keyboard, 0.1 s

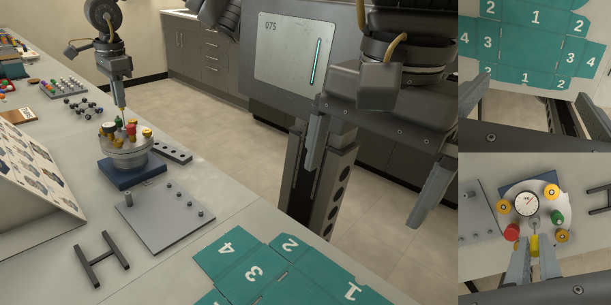R -279 296 708, 0 100 0, -63 0 78, 12. L 148 193 248, 0 100 0, -65 0 76, 110. Base. Camera 517, 1 53 85, 100 -3 0

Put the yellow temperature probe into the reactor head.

R> f10 x2
